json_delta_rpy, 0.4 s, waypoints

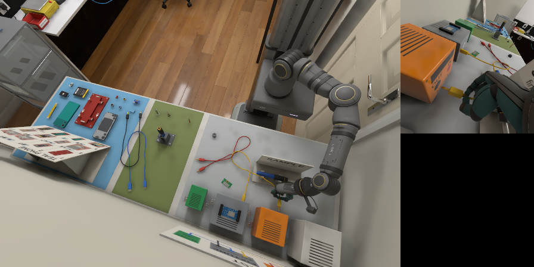R 597 108 35, 38 12 -92, -19 -96 -21, 0, tips 13 33 90, 16 46 92, 6 38 53. Base. Camera 729 -140 900, -34 -18 -92, -31 95 -7

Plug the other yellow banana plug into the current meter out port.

{"arm": {"position": {"x": 2.2, "y": 0.0, "z": -0.6}, "rotation": {"roll": -0.4, "pitch": 3.1, "yaw": -2.1}, "thumb": {"thumb_x": 2.2, "thumb_y": 6.6, "thumb_z": -3.2}, "index": {"index_x": 1.2, "index_y": -7.1, "index_z": -4.2}, "middle": {"middle_x": 0.0, "middle_y": 0.0, "middle_z": -0.1}}, "base": {"forward": 0.2, "left": -0.1, "turn_left": 0.0}}
